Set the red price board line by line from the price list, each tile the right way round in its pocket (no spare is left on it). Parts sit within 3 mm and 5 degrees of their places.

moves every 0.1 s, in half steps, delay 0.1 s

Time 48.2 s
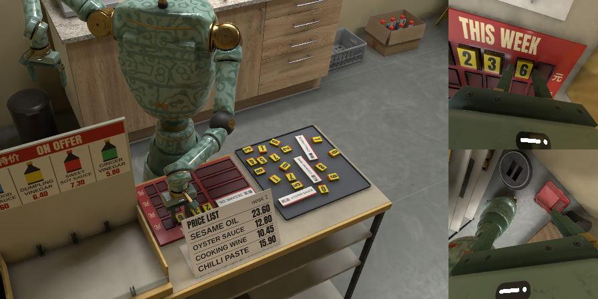C543 R341765614500600499402500522110e326683680 L469832512500600500411500454034e504777576

L500484500
L504468503
L522466513500494500500
L543474526500486500504
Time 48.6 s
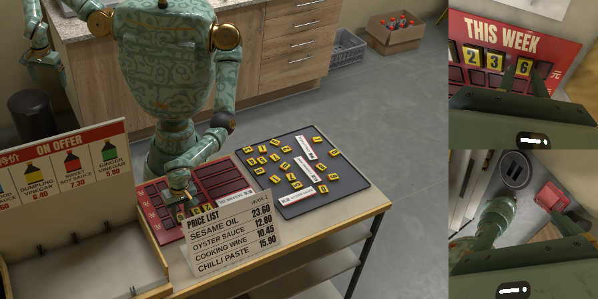C543 R341765614500600499402500522110e326683680 L470827513500600500412500453034e506778576

L569486542500478500500
L591494555500470500500
L604500563500466500500
L610500567502464500500
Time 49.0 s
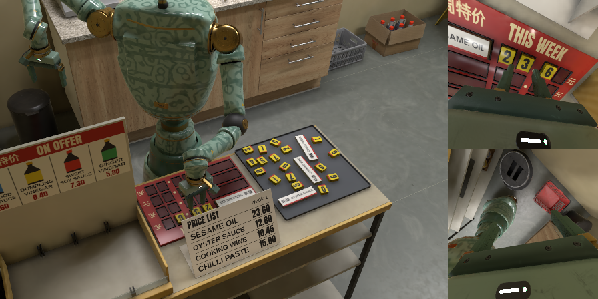C543 R341764614500600499402500522110e326683680 L488825524500600499423499436038e521786587

L612500568502464498500
L612500568502464498500
L610500567502464500500
L610500567502464500500
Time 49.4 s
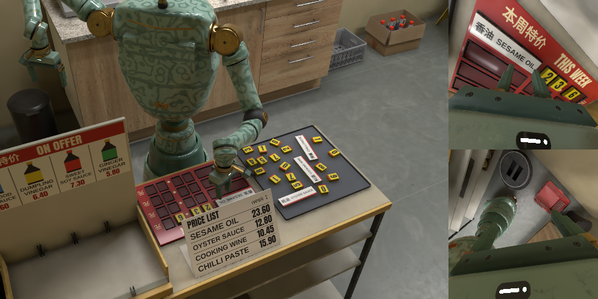C543 R341764614500600499402500522110e326683680 L512825538500600499443499418038e540788603

L612500568502464498500e578488581
L612500568502464498500e565486586
L610500567500464500500e557484586
L612500568500464500500e547482587
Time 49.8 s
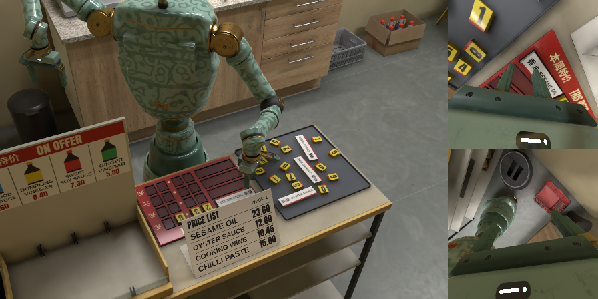C543 R341764614500600499402500522110e326683680 L535825553500600499466499406038e555785621

L612500568502464500500e533484583
L612500568502464498500e522486578
L610500567502464498500e512488574
L610500567500464498500e505490567
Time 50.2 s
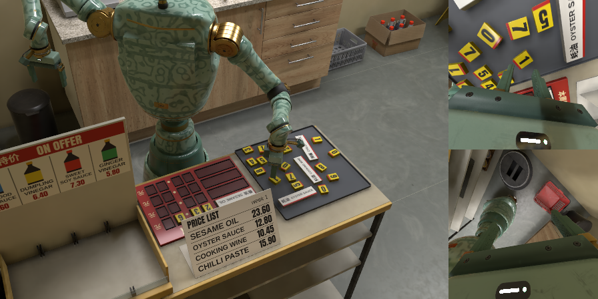C543 R341764614500600499402500522110e326683680 L559825567500600500492500400038e560782638

L612500568500464498500e500492559
L612502570502464500500e499492548
L612502570502464500500e501492538
L612500568500462498500e502492529
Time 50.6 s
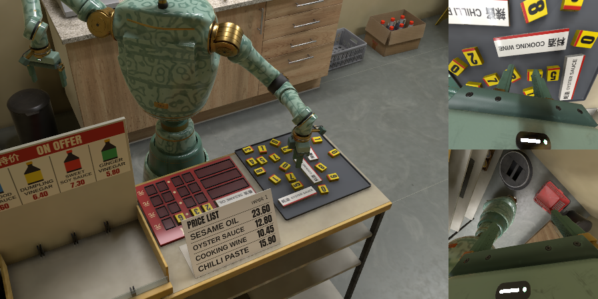C543 R341764614500600499402500522110e326683680 L583825581499600500519500402038e560781649

L612500568500462498500e503490521
L610502567500464498500e507488511
L606506567500466498500e510490501
L597510562500468498500e513490494
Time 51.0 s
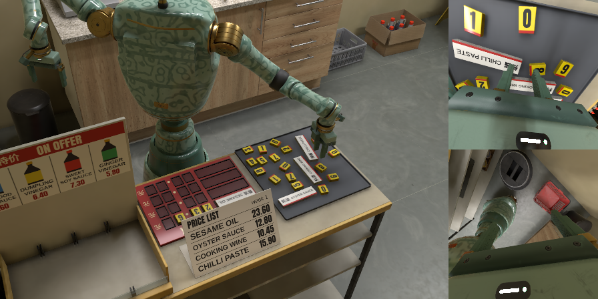C543 R341764614500600499402500522110e326683680 L606825595500600500544500410038e561778651

L576512547500474498500e514490490
L556510534500482498500e512492489
L530508520
hold
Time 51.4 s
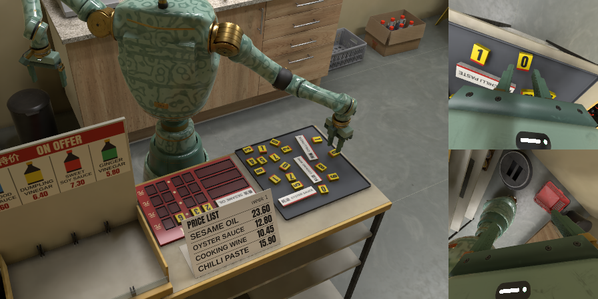C543 R341764614500600499402500522110e326683680 L618827603500600500556500417038e564777649

L502500502
hold
L500502500
L502518498
L502532498
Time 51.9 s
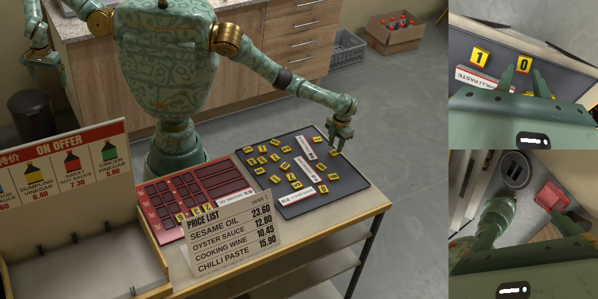C543 R341764614500600499402500522110e326683680 L619829603500600500556500417038e563777649

L502532500
L500524500500500500462
L500512500
hold
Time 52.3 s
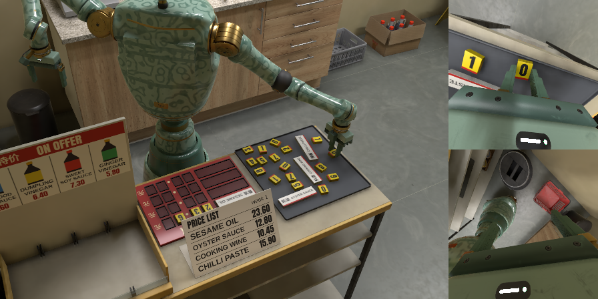C543 R341764614500600499402500522110e326683680 L619834603500600500556500417029e563778648

hold
L500502500
L500486500
L496468499
L479460489500506500500
